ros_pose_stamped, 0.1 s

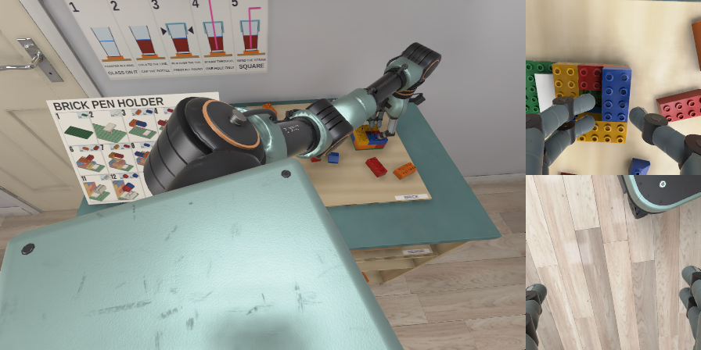R 249 -333 608, 0 0 -100, 34 94 0, 126, tips 0 -75 146, 12 74 147, -12 74 147. L 614 478 886, 0 3 -100, -27 -96 -3, 32, tips 0 24 144, 12 -25 146, -12 -26 146. Base. Head 71 55. Camera 77 68 1452, 18 54 -82, 94 -33 0
right_pose: {position: {x: 0.2493, y: -0.3328, z: 0.6076}, orientation: {x: -0.175, y: -0.985, z: 0.000, w: 0.001}}
right_gripper: {position: 0.1261}
right_thumb: {thumb_x: 0.0000, thumb_y: -0.0749, thumb_z: 0.1456}
right_index: {index_x: 0.0115, index_y: 0.0737, index_z: 0.1467}
right_middle: {middle_x: -0.0115, middle_y: 0.0737, middle_z: 0.1467}
left_pose: {position: {x: 0.6141, y: 0.4779, z: 0.8858}, orientation: {x: -0.991, y: 0.136, z: 0.000, w: 0.015}}
left_gripper: {position: 0.0324}
left_thumb: {thumb_x: 0.0000, thumb_y: 0.0240, thumb_z: 0.1437}
left_index: {index_x: 0.0115, index_y: -0.0254, index_z: 0.1456}
left_middle: {middle_x: -0.0115, middle_y: -0.0256, middle_z: 0.1459}
base: {forward: 0.0000, left: 0.0000, turn_left: 0.000}
head: {pan: 1.235, tilt: 0.968}

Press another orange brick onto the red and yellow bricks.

right_pose: {position: {x: 0.2495, y: -0.3325, z: 0.6075}, orientation: {x: -0.175, y: -0.985, z: -0.001, w: 0.001}}
right_index: {index_x: 0.0115, index_y: 0.0736, index_z: 0.1468}
right_middle: {middle_x: -0.0115, middle_y: 0.0736, middle_z: 0.1468}
left_pose: {position: {x: 0.5862, y: 0.5028, z: 0.8895}, orientation: {x: -0.991, y: 0.137, z: 0.001, w: 0.011}}
left_gripper: {position: 0.0374}
left_thumb: {thumb_x: 0.0000, thumb_y: 0.0270, thumb_z: 0.1446}
left_index: {index_x: 0.0115, index_y: -0.0269, index_z: 0.1461}
left_middle: {middle_x: -0.0115, middle_y: -0.0268, middle_z: 0.1464}
